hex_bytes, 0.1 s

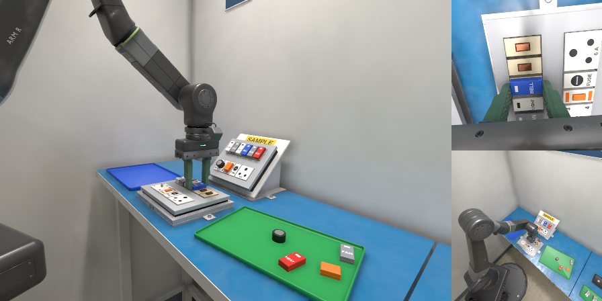R -71 198 606, 0 100 0, -76 0 -65, 41. Camera 248, 1 17 98, 100 -4 0

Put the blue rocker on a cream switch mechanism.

8008008008008008007D1
